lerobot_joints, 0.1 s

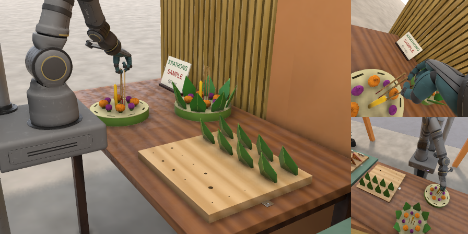R joints -1 13 45 128 91 -23 -76, 391 280 145, 8 7 -99, 94 33 10, 1, tips 16 28 91, 16 48 92, 6 37 57. Torso joints 557. Base. Camera -148 -1013 507, 48 80 -36, 86 -51 0
{"j1.pos": -1.4, "j2.pos": 13.1, "j3.pos": 45.5, "j4.pos": 128.0, "j5.pos": 91.3, "j6.pos": -23.1, "j7.pos": -76.1, "grip.pos": 2, "thumb_x.pos": 15.6, "thumb_y.pos": 28.5, "thumb_z.pos": 90.9, "index_x.pos": 16.2, "index_y.pos": 48.4, "index_z.pos": 92.2, "middle_x.pos": 5.6, "middle_y.pos": 36.6, "middle_z.pos": 57.3, "t1.pos": 557.5, "forward.pos": 0.0, "left.pos": 0.0, "turn_left.pos": 0.0}

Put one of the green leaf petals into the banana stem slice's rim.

{"j1.pos": -1.4, "j2.pos": 13.1, "j3.pos": 45.5, "j4.pos": 128.0, "j5.pos": 91.3, "j6.pos": -23.1, "j7.pos": -76.2, "grip.pos": 7, "thumb_x.pos": 15.4, "thumb_y.pos": 26.8, "thumb_z.pos": 90.9, "index_x.pos": 15.2, "index_y.pos": 52.9, "index_z.pos": 92.1, "middle_x.pos": 5.6, "middle_y.pos": 36.6, "middle_z.pos": 61.0, "t1.pos": 557.5, "forward.pos": -0.1, "left.pos": 0.1, "turn_left.pos": 0.0}
